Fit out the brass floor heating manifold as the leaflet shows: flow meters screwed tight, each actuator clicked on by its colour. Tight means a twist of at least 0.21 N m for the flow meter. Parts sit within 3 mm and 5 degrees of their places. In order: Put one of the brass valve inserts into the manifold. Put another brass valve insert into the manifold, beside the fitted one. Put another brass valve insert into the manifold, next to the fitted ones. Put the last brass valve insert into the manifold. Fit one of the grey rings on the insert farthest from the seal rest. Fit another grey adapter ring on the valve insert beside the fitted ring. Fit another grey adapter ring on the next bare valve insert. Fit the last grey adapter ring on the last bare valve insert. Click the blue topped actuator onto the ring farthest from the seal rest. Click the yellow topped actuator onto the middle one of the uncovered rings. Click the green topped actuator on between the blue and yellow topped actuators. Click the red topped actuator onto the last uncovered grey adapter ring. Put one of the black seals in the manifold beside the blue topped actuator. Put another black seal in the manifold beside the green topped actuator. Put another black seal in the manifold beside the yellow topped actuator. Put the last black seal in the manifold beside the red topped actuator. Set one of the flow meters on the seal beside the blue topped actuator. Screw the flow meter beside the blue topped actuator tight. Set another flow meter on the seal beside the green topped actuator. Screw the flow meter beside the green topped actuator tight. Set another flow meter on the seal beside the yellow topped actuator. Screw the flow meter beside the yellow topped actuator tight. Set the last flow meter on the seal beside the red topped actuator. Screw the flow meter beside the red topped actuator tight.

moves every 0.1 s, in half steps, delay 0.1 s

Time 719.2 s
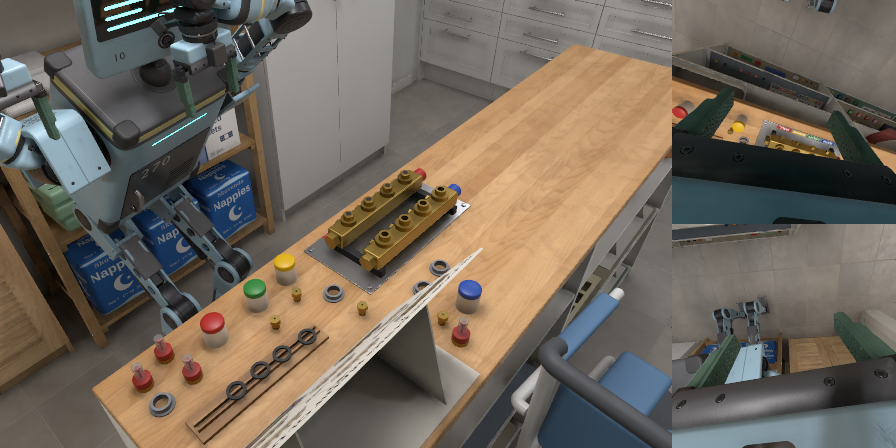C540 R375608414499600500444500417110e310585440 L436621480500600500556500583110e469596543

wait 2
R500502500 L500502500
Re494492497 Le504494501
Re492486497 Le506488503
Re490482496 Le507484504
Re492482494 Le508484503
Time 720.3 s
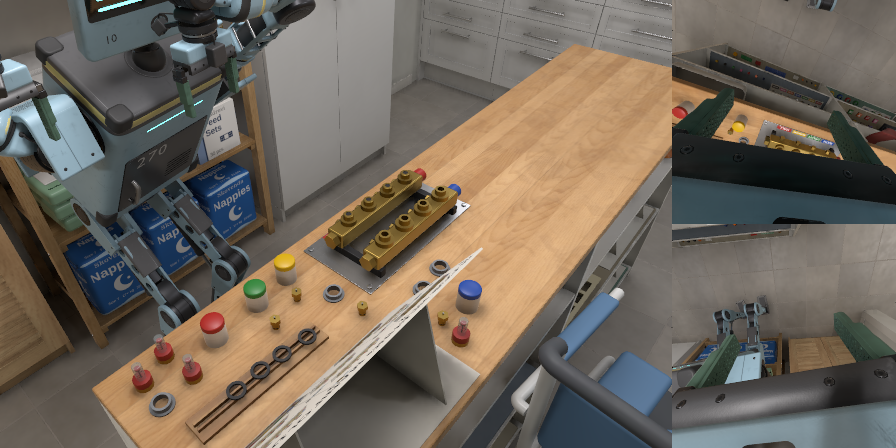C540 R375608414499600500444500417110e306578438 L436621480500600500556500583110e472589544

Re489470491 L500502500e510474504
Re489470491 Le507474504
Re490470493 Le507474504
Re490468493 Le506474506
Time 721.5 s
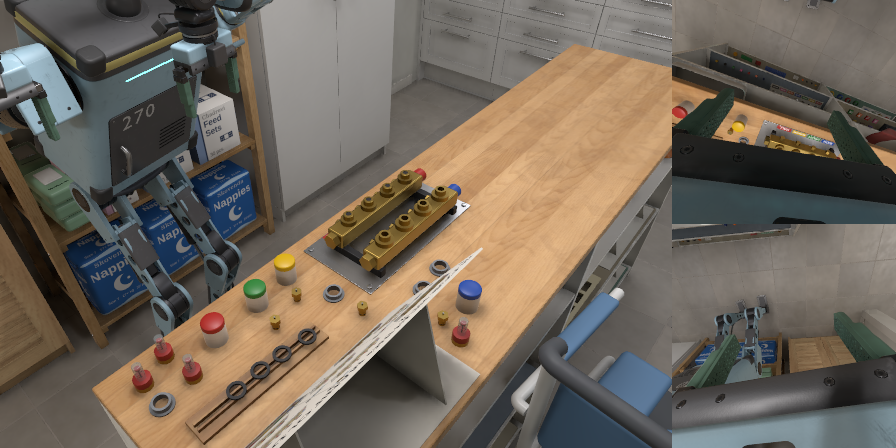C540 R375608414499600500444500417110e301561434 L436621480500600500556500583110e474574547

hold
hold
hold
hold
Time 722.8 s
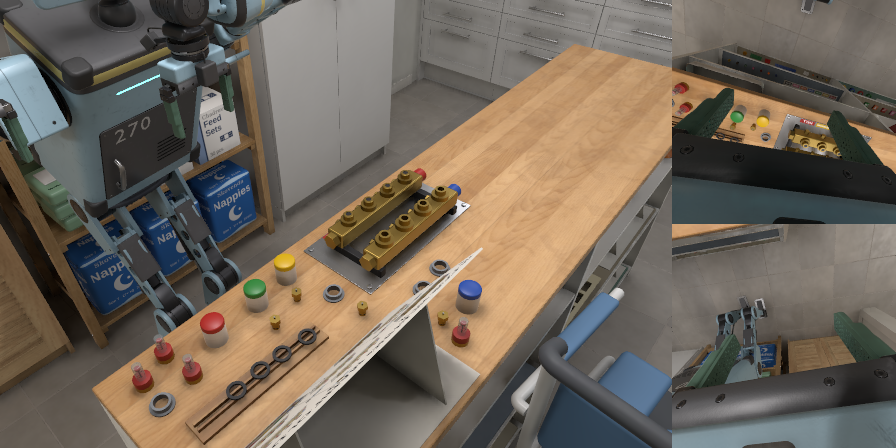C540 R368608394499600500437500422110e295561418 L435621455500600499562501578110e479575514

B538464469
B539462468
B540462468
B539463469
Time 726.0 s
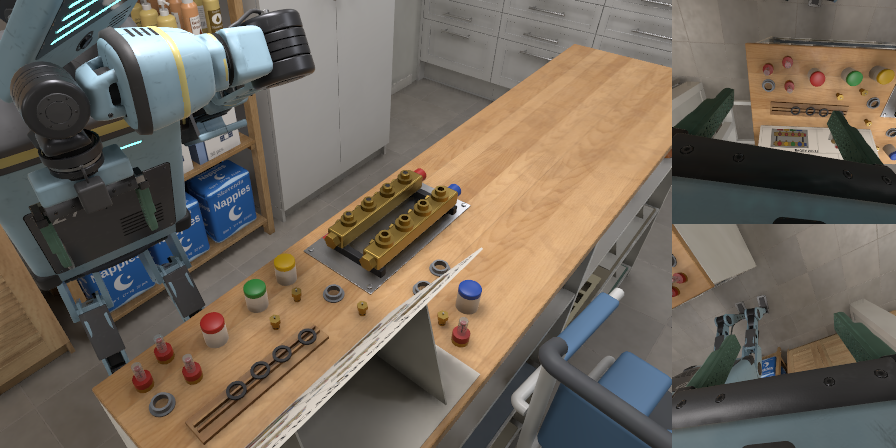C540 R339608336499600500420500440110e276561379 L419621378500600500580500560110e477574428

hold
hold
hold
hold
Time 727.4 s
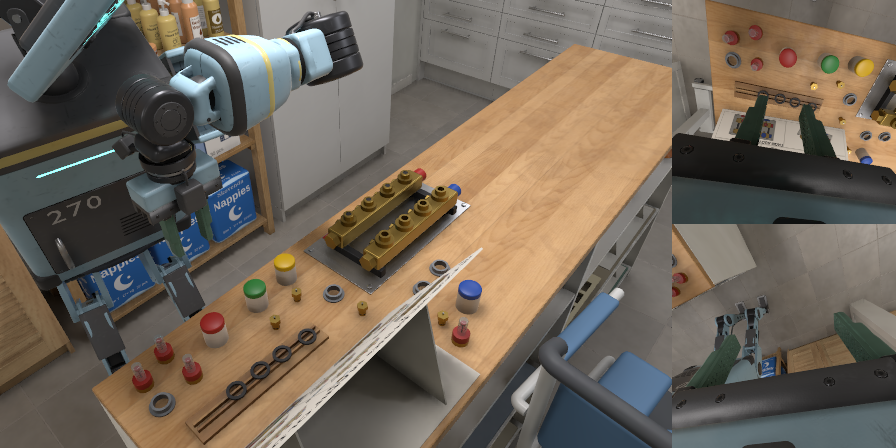C540 R339608336499600500420500440110e276561379 L450631387499600499568501574032e499583449

L602530528500484498500
L600534528500484498500
L598536528500482500500e531528562
L598540528500482500500
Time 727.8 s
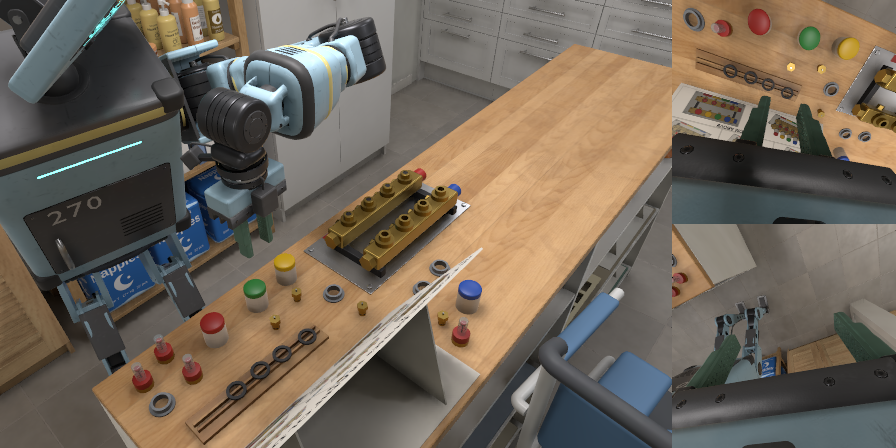C540 R339608336499600500420500440110e276561379 L474639394499600500556501583032e507590463

L596546525500484498500
L594552525502482498500
L588558523500482500500
L582566521500482500500
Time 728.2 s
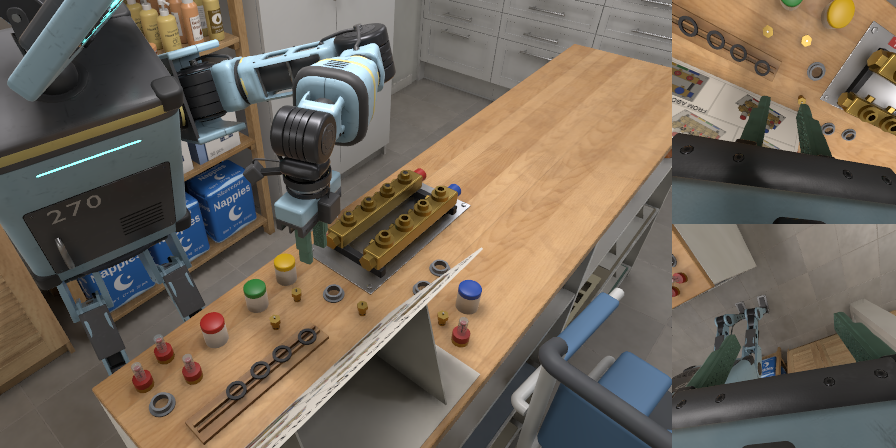C540 R339608336499600500420500440110e276561379 L492648398500600500546500589032e512599474

L570578519500482498500e510532530
L556586517500484498500
L534578511500486500500
L516562504500488500500
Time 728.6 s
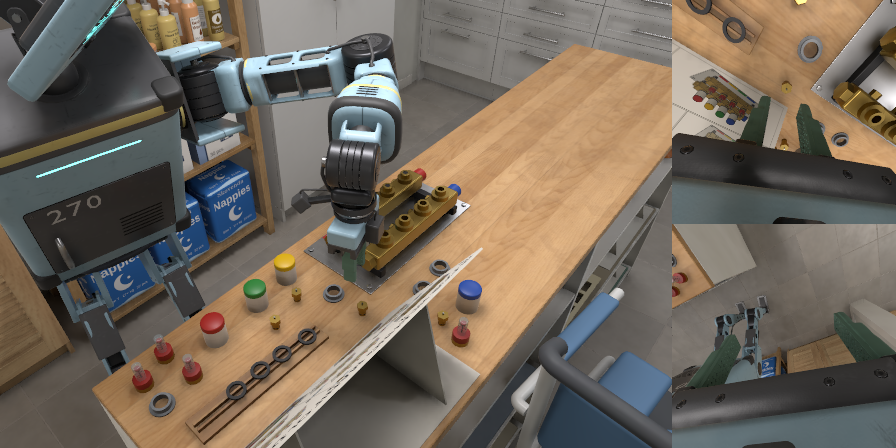C540 R339608336499600500420500440110e276561379 L507668403499600500533500594032e514606479

L506536500
L502516500
hold
hold
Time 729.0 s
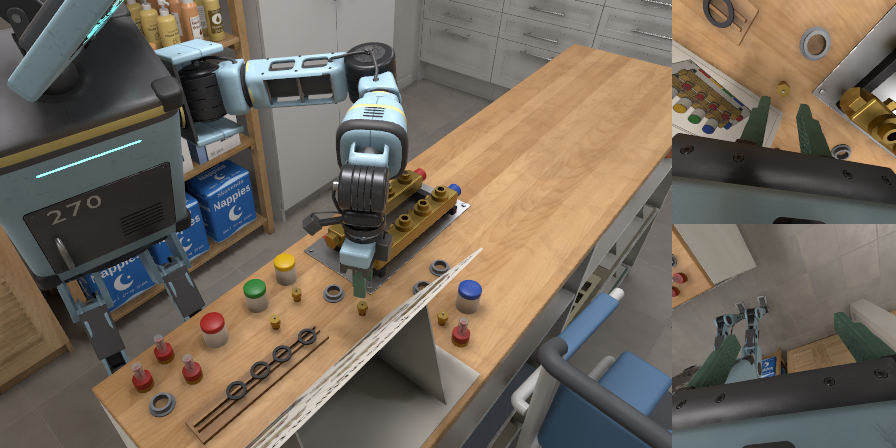C540 R339608336499600500420500440110e276561379 L507673403500600500531500595032e514608478

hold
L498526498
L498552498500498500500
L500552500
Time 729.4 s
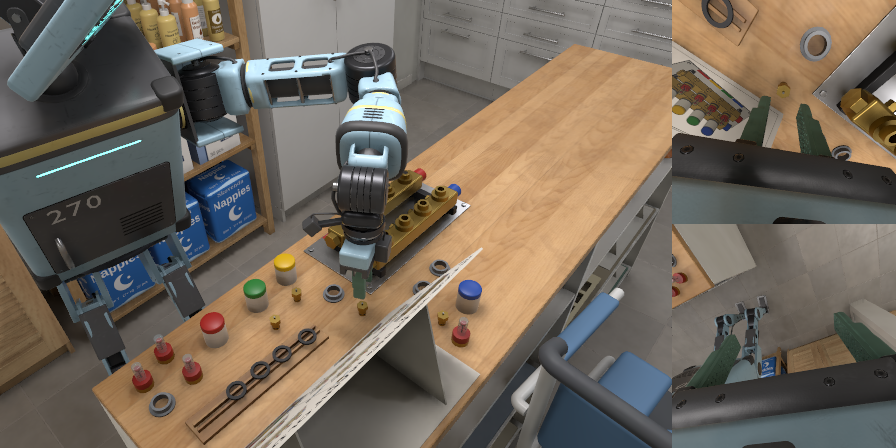C540 R339608336499600500420500440110e276561379 L507677403500600500531500595032e514611478

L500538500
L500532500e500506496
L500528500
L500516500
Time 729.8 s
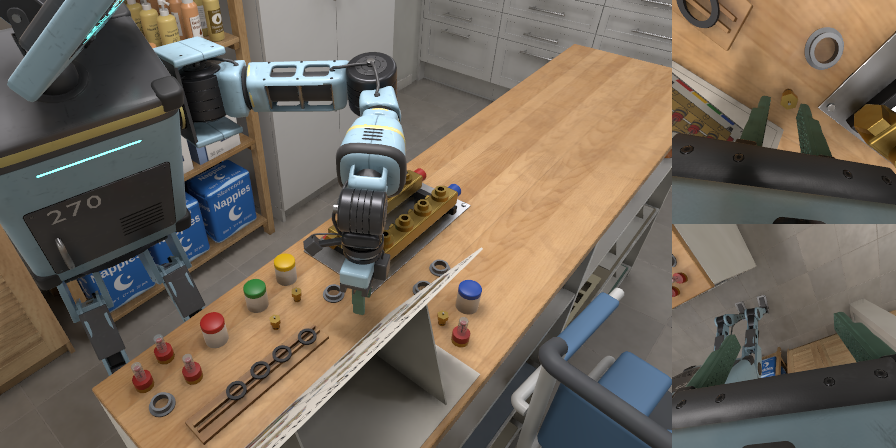C540 R339608336499600500420500440110e276561379 L507685402500600500530500595032e514612477

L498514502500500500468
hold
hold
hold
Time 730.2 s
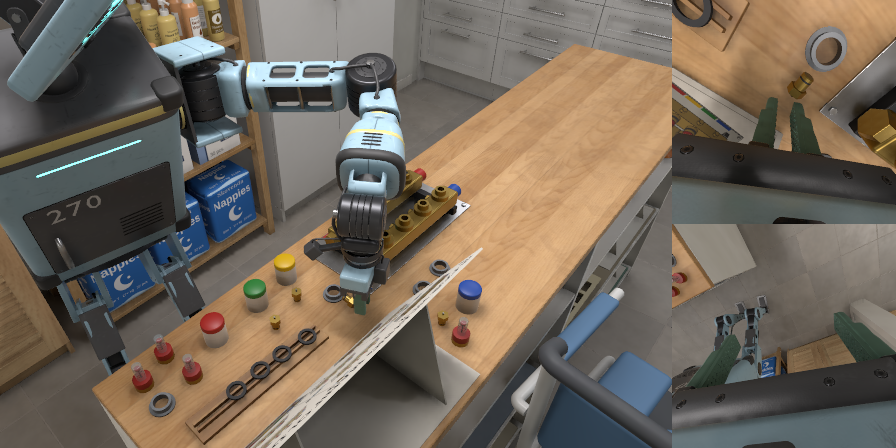C540 R339608336499600500420500440110e276561379 L507687403500600500530500595000e514613476

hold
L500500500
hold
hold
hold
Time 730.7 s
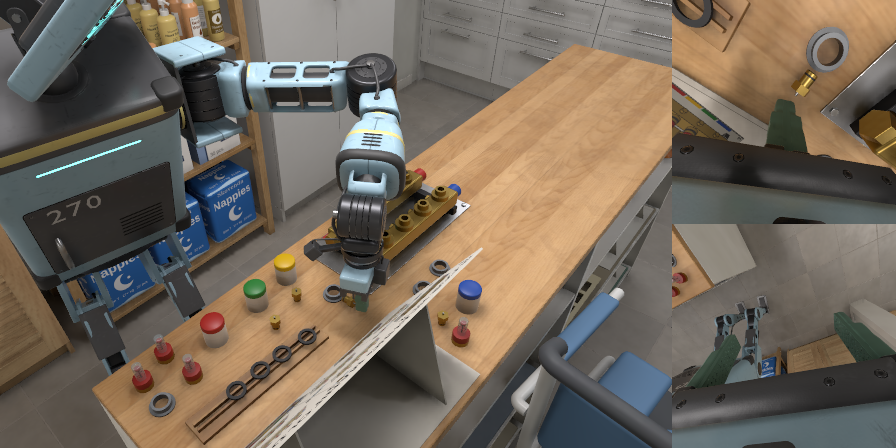C540 R339608336499600500420500440110e276561379 L507687403500600500530500595000e514613477

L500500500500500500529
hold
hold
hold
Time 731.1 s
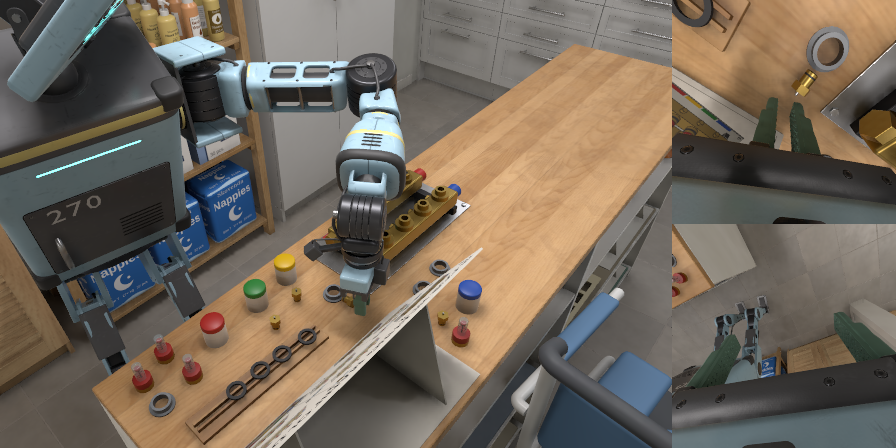C540 R339608336499600500420500440110e276561379 L507687403500600500530500595029e514613477

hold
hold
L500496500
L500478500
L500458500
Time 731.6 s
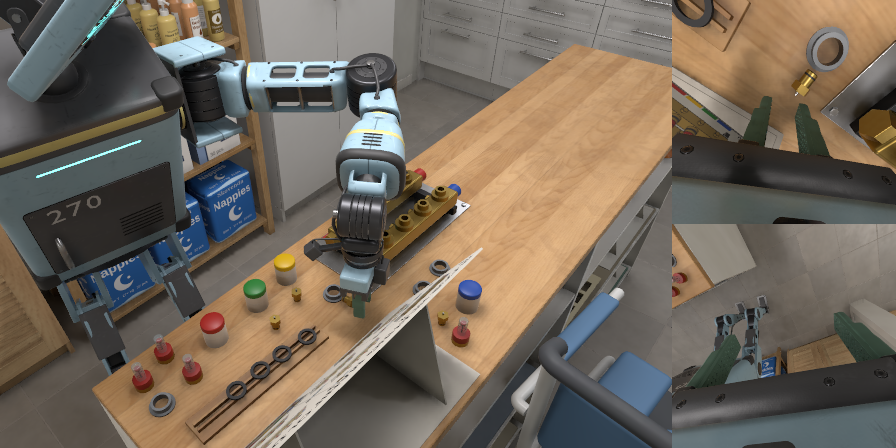C540 R339608336499600500420500440110e276561379 L507683402500600500530500595029e514613477

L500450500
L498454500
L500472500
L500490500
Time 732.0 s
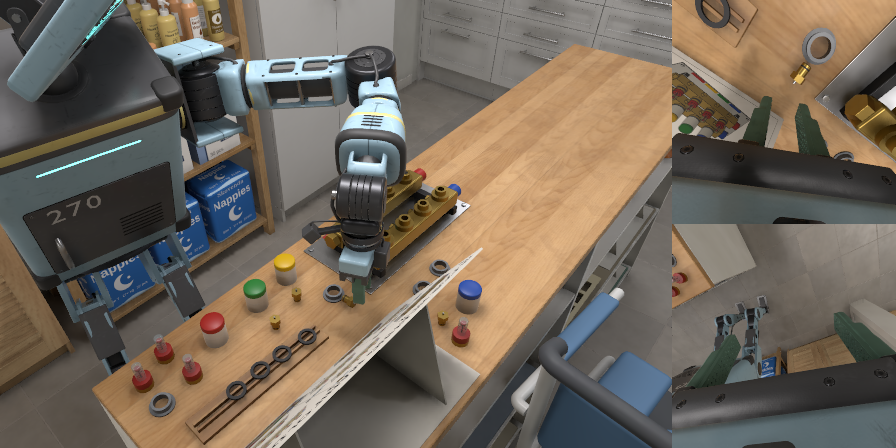C540 R339608336499600500420500440110e276561379 L507676403500600500530500595029e514609478

hold
hold
L496506502502510510506
L494512504506518518500
L496516504508522520500
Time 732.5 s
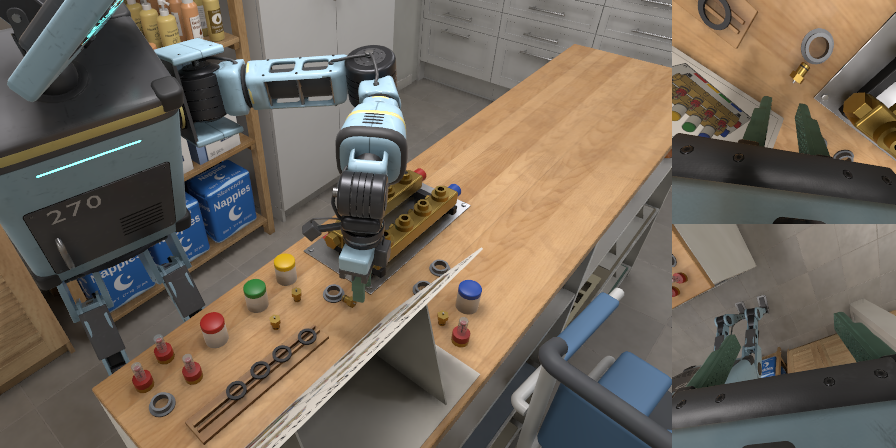C540 R339608336499600500420500440110e276561379 L507676403495600501534500594035e514611478

L494514504510522520500
L494514506510522520500
L494514506510522520500
L496514508512522518500
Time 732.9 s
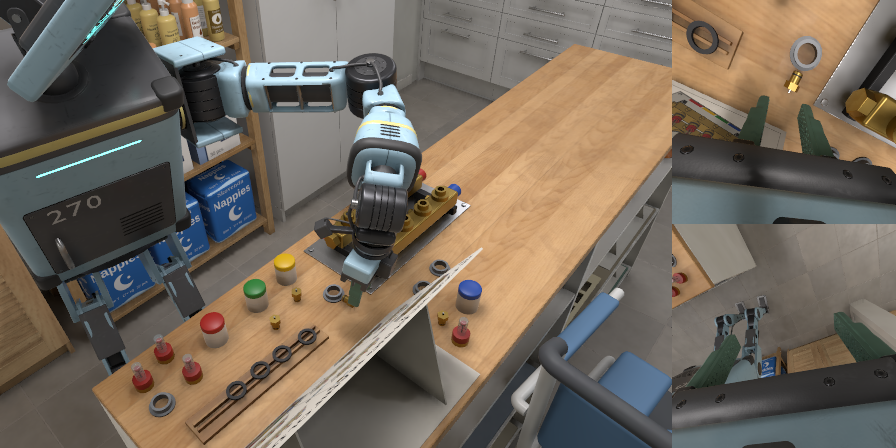C540 R339608336499600500420500440110e276561379 L505679404481598510550501587035e514613473

L496514508514520518500e496508468
L496512506514520518500e495506464
L496510506512520516500
L498506504508514510500
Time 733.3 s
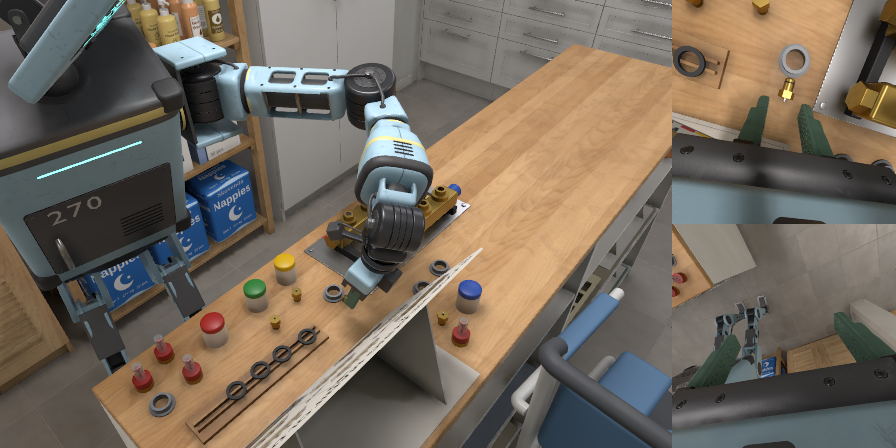C540 R339608336499600500420500440110e276561380 L505682405471593523563500578035e513615467

hold
hold
hold
L496514504
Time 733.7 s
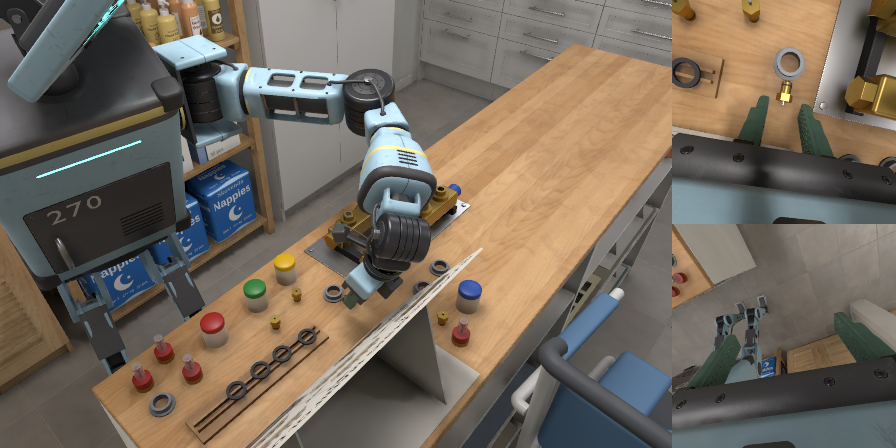C540 R339608336499600500420500440110e276561379 L504683406469591527566500575035e512616465

L492526508502502500500
L490532510
L490530510
L494518508
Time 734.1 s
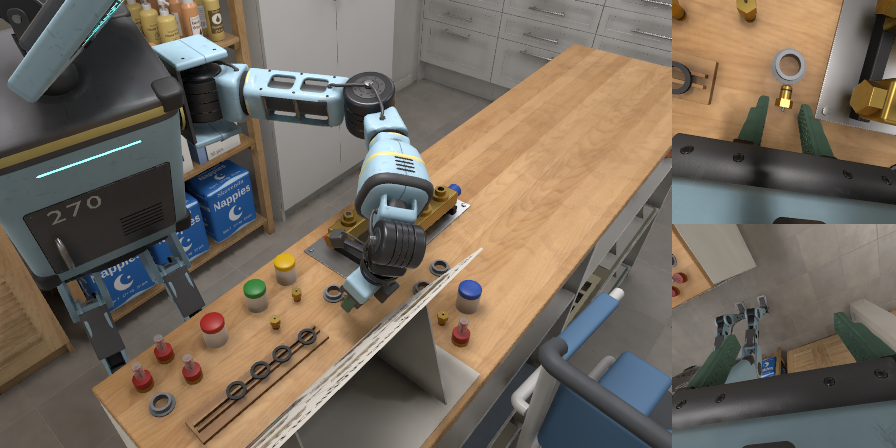C540 R339608336499600500420500440110e276561379 L503688407469591528567500575035e513618466

L498506502
hold
L500502500500500502465
hold
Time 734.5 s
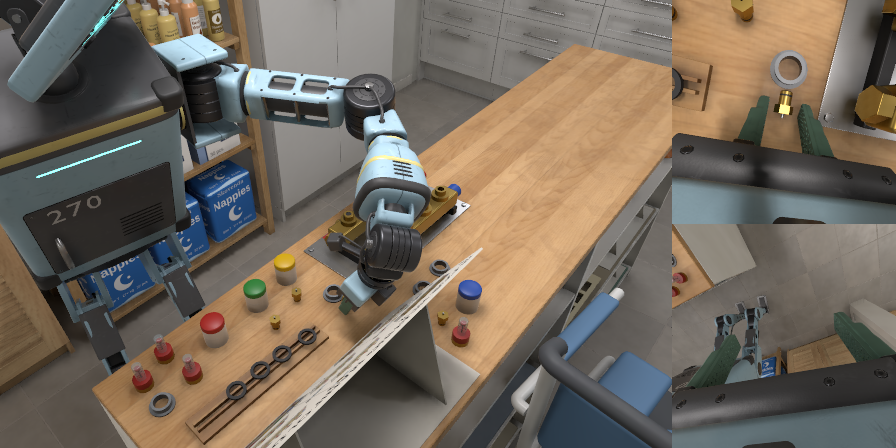C540 R339608336499600500420500440110e276561379 L502689408469591528567500575032e513619466

hold
hold
hold
hold
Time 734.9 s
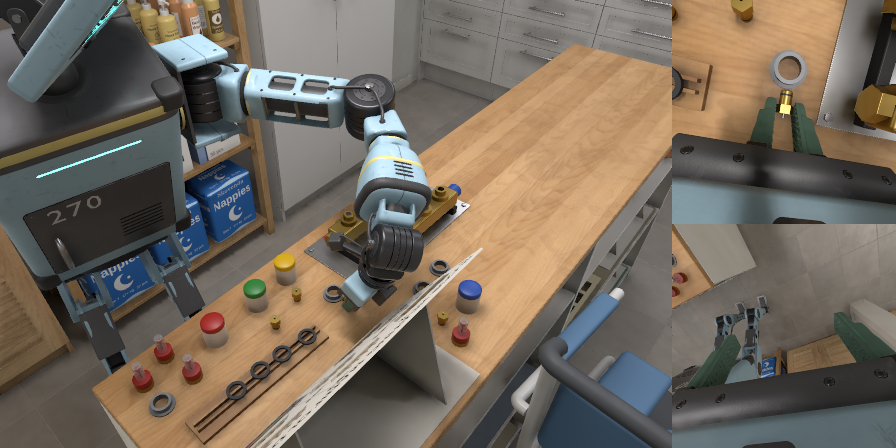C540 R339608336499600500420500440110e276561379 L502689408468591528567500575020e513619466

L508482500492494490500
L518464502484490480500
L530454506480488478500
L540460513480486478500
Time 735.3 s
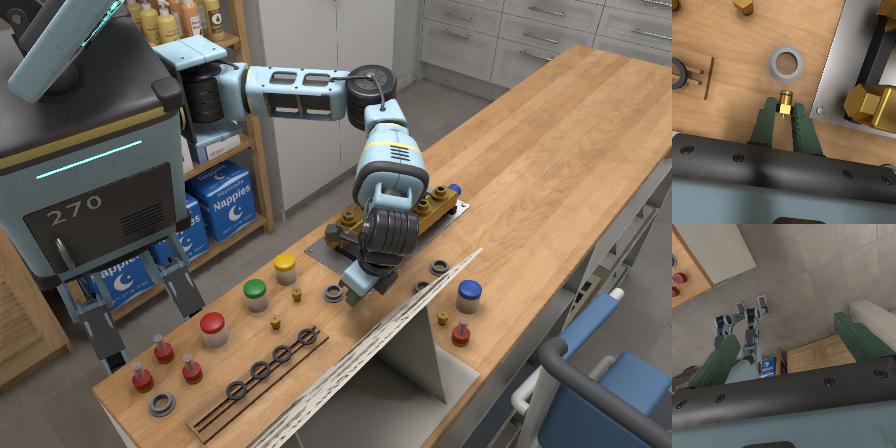C540 R339608336499600500420500440110e276561379 L507682409480597515561500579020e514615474

L554464517482486476500
L562466521484488476500e501480558
L570470527484488476500e499484560
L578474531484486474500e495490566
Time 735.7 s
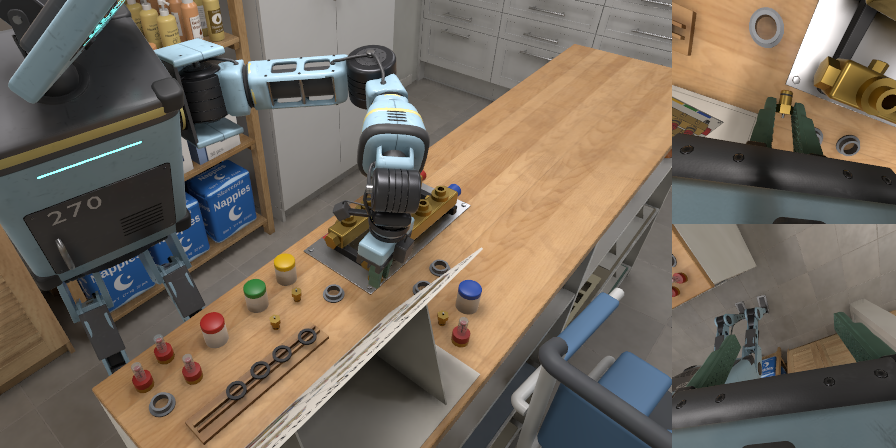C540 R339608336499600501420500440110e276561379 L519676413495600503554500584020e514611487

L585476535484486474500
L591480537486488474500
L595488541486488474500
L601484542486486472500
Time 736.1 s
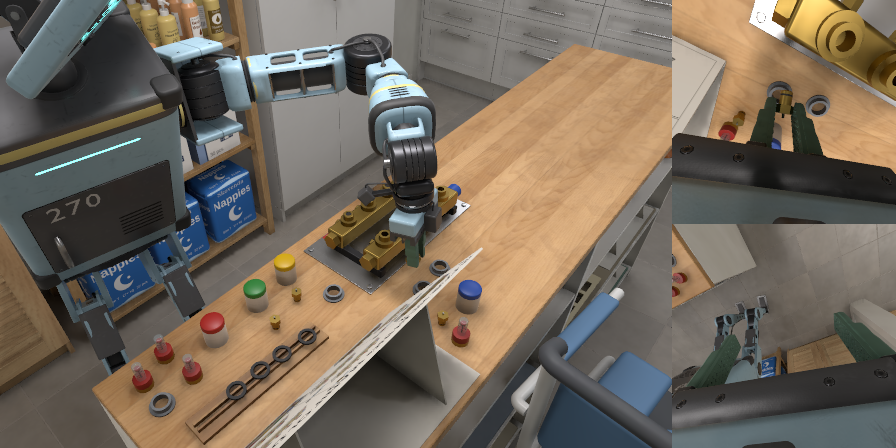C540 R339608336499600501420500440110e276560379 L538672421515599493545500589020e513611500

L601490544486486472500
L601496546488486472500
L599500544488488472500
L595504541490488472500
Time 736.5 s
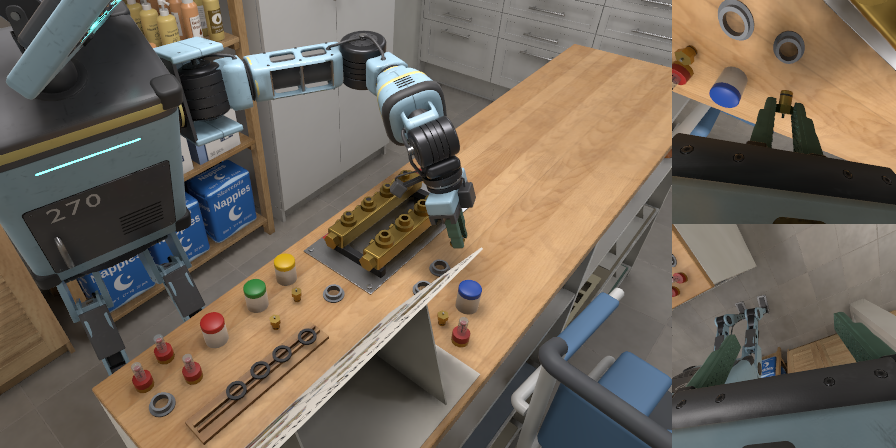C540 R339608336499600500420500440110e276560379 L563671432538591486535500594020e510614509

L587510539490486472500
L581514537490486470500
L575518533490488470500
L568524529492488470500
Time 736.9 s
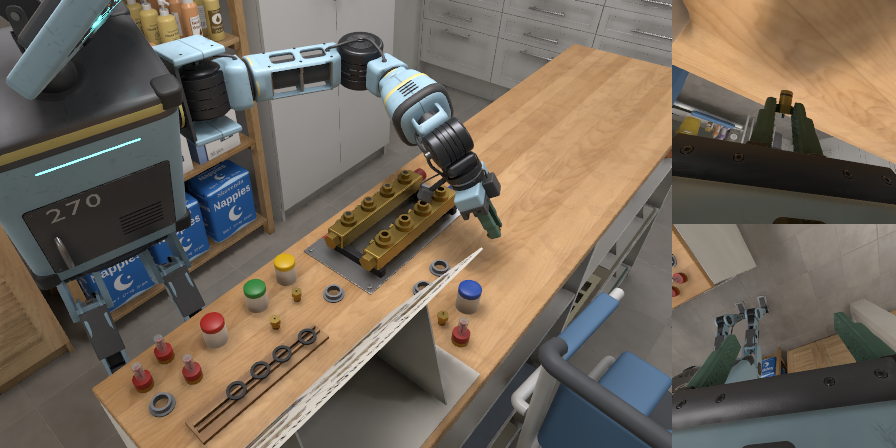C540 R339608336499600500420500440110e276560379 L580674440558580485525500597020e509616513

L556530525492486470500
L546534521492486470500
L534540515494486470500e506510486
L522540508496488472500
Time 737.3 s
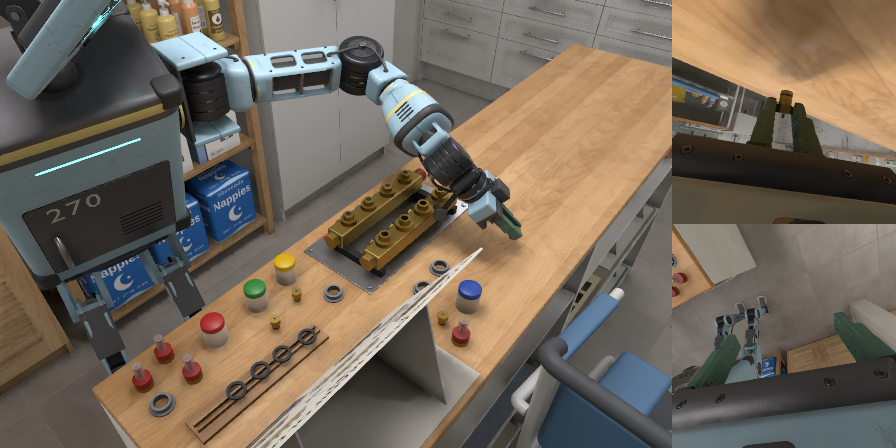C540 R339608336499600500420500440110e276560379 L589681444574567488516500599020e510619512

L510524502496494482500
hold
hold
L498502500
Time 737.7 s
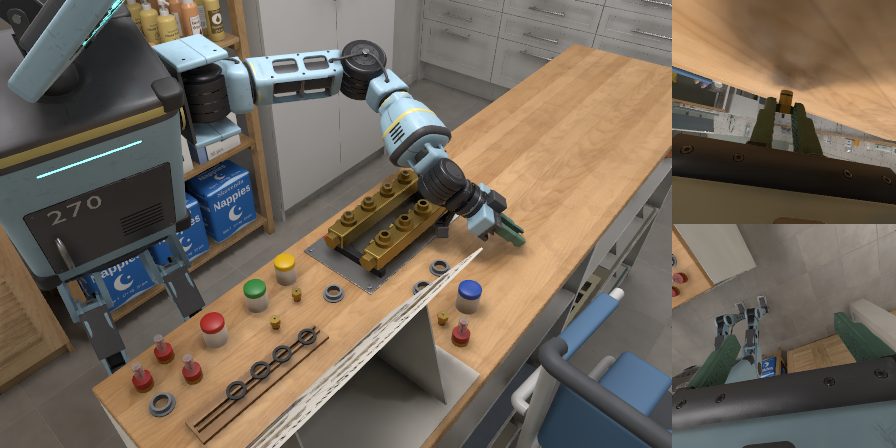C540 R339608336499600500420500440110e276561379 L590684445579560489513500599020e510620511

hold
hold
L500508500
L500514500
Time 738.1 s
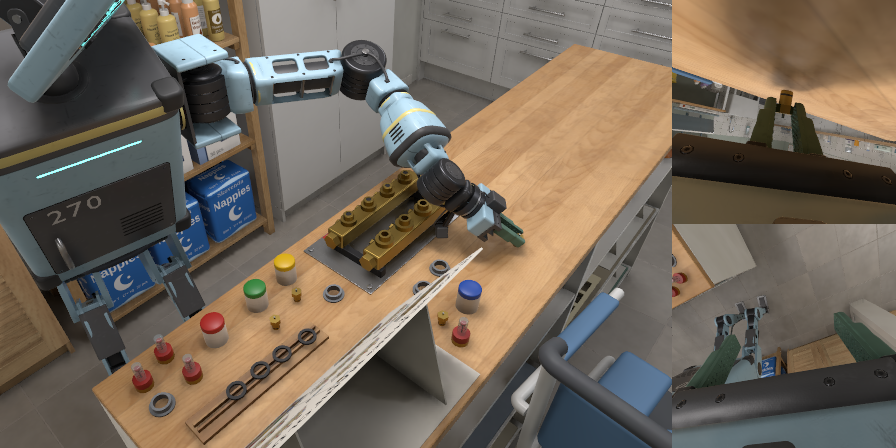C540 R339608336499600500420500440110e276561379 L590685445579560489513500599020e510620510

L500514500
L500512500
hold
hold
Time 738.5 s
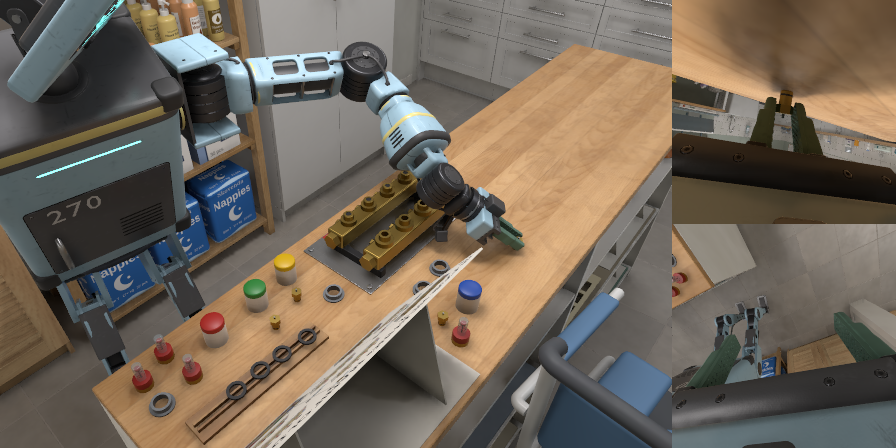C540 R339608336499600500420500440110e276561379 L590686445580560489513500599020e510621510

hold
L500504500
L500502500500500502515
hold
L500500500
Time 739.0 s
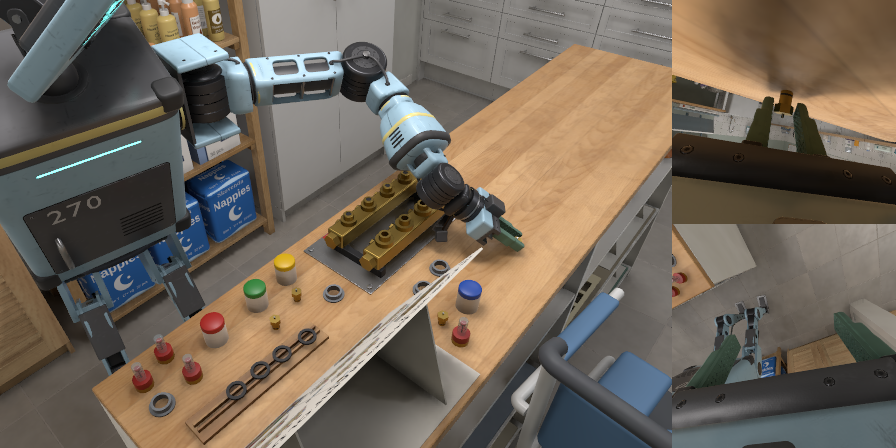C540 R339608336499600500420500440110e276561379 L590686445579560489513500599035e510621510

hold
L500498500500498502500
L498496502502490512500
L496492504504484524500
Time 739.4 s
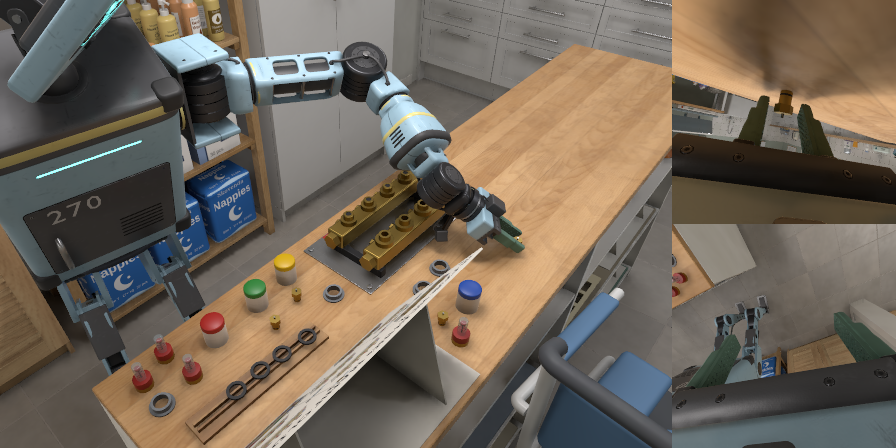C540 R339608336499600500420500440110e276561379 L590686445577563492510500600035e511621509

L492488504502482528500
L492486504502480528500
L494484502500480530500
L494480500500480530500
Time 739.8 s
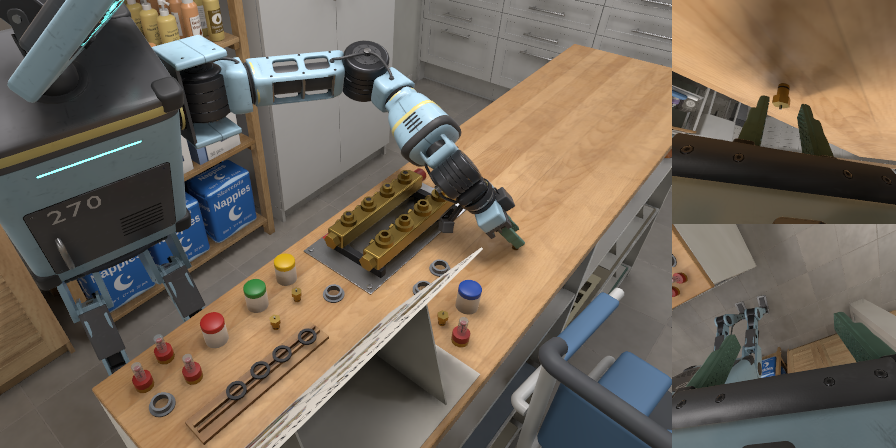C540 R339608336499600500420500440110e276561379 L588683446562578502496500600035e512618504

L496478500498480528500
L498478498498480528500
L502478500496480528500
L504480498494480528500
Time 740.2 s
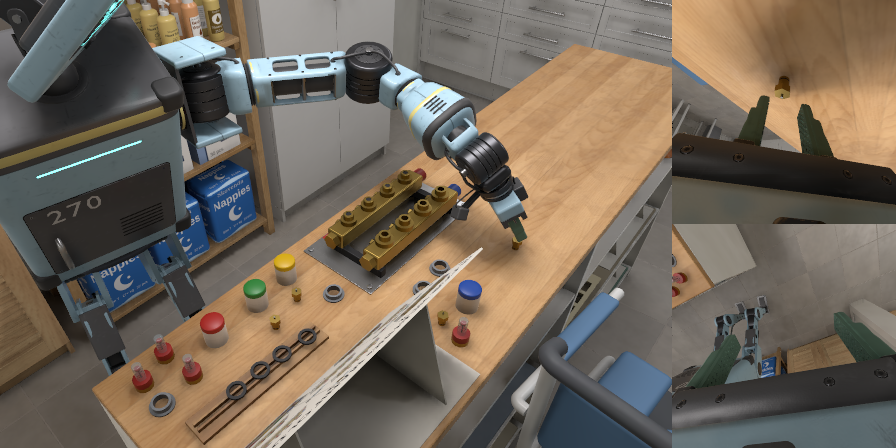C540 R339608336499600500420500440110e276561379 L588678446543590508481500598035e513616497

L504484498494480528500
L504486496494480528497
L504488496492480528500
L502492496492482526500
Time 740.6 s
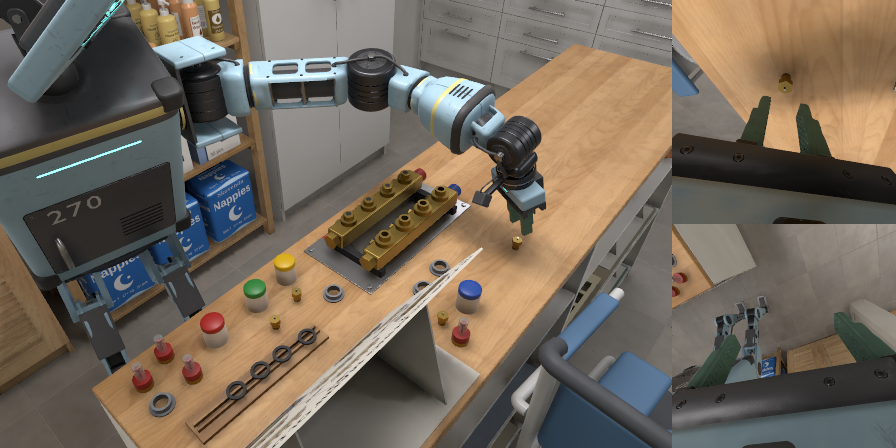C540 R339608336499600500420500440110e276561379 L589675445521597508466500594032e514615485

L502496498494488514500
L500498500498496504500
L500500502
hold
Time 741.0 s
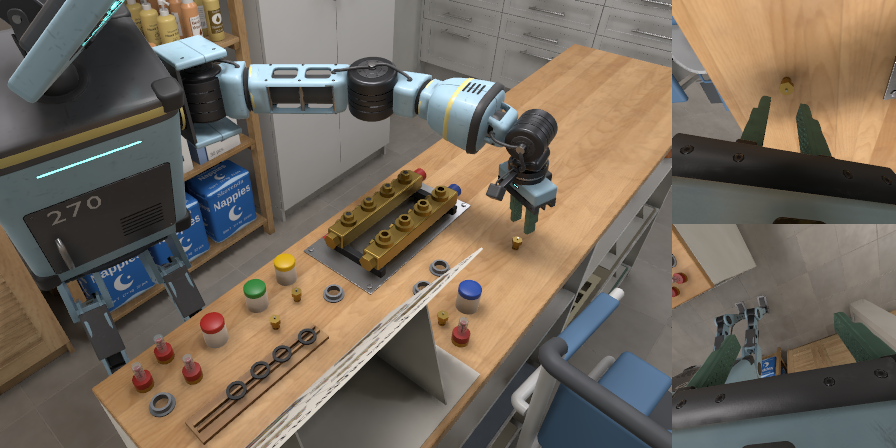C540 R339608336499600500420500440110e276561379 L589675445514599506462500592032e514616479

hold
L500522500
L498542502500502500500
L498544502
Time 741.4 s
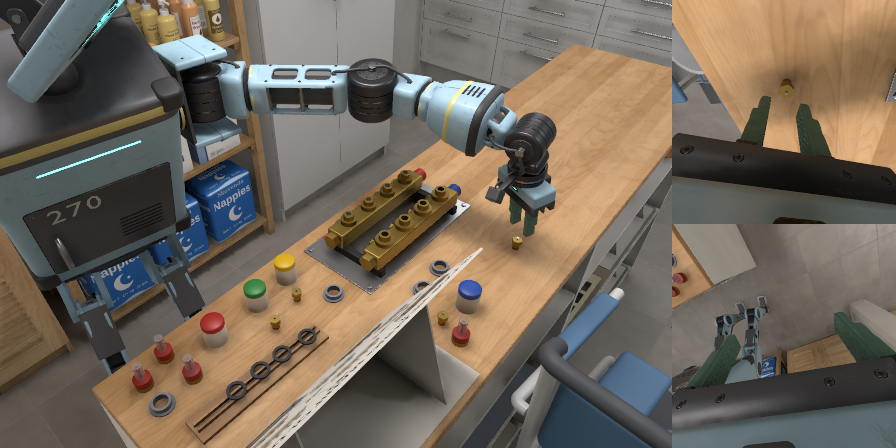C540 R339608336499600500420500440110e276561379 L589679445514599506462500593032e514618479

L500532500
L500526500
L500522500
L500516500
